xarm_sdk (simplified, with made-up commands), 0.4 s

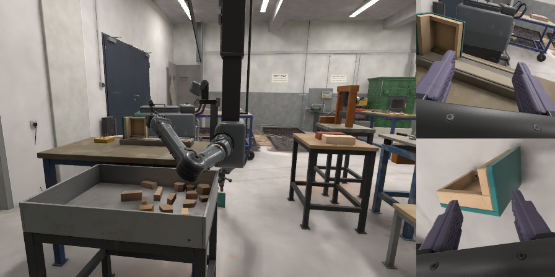R 65 -771 227, -3 -47 -88, 6 88 -47, 62. L 430 135 1010, 27 -96 0, -96 -27 1, 72. Base. Camera -9 1448 1141, 10 -98 -18, -99 -10 1
right.set_servo_cartesian([64.6, -771.4, 227.2, -151.8, 0.0, 176.1])
right.set_gripper_position(561)
left.set_servo_cartesian([429.5, 135.0, 1009.8, 71.8, -89.3, 33.9])
left.set_gripper_position(655)
base.move(0.0, 0.0, 0.0)

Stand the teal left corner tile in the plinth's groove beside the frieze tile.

right.set_servo_cartesian([64.6, -771.4, 220.2, -151.8, 0.1, 176.1])
left.set_servo_cartesian([429.5, 135.0, 1002.8, 71.1, -89.4, 34.6])
